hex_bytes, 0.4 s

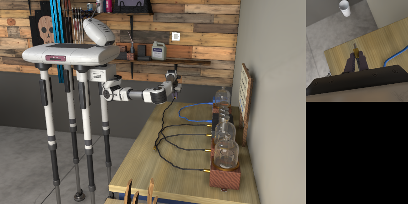R 174 663 2078, 17 89 43, 93 0 -36, 13. Base. Camera 728, 0 32 95, 100 -1 0

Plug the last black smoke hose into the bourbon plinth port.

701A326E769480AB00FFF800800800
